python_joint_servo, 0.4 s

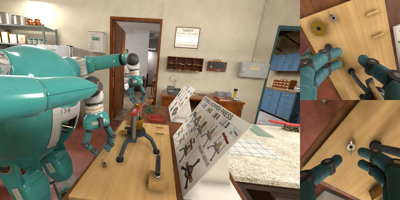R joints 75 63 -66 133 -105 85 -142, 360 -153 87, 13 5 -99, 67 73 12, 26, tips 0 -22 145, 12 21 146, -12 21 147. L joints 99 73 -74 122 -88 86 48, 428 206 199, 18 4 -98, 91 -38 16, 26, tips 0 22 145, 12 -21 147, -12 -21 147. Torso joints 472. Base. Camera 563 -615 395, -8 97 -22, 99 9 7
right.servo_j([1.316, 1.107, -1.146, 2.315, -1.827, 1.492, -2.478])
right.gripper.move(0.026)
right.move_thumb(0.000, -0.022, 0.145)
right.move_index(0.012, 0.021, 0.146)
right.move_middle(-0.012, 0.021, 0.147)
left.servo_j([1.723, 1.281, -1.292, 2.125, -1.537, 1.494, 0.846])
left.gripper.move(0.026)
left.move_thumb(0.000, 0.022, 0.145)
left.move_index(0.012, -0.021, 0.147)
left.move_middle(-0.012, -0.021, 0.147)
torso.move(0.472)
base.move(0.000, 0.000, 0.000)

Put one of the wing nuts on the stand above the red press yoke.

right.servo_j([1.317, 1.108, -1.145, 2.316, -1.826, 1.493, -2.477])
left.servo_j([1.507, 1.500, -1.392, 2.256, -1.798, 1.253, 1.294])
left.move_thumb(0.000, 0.021, 0.145)
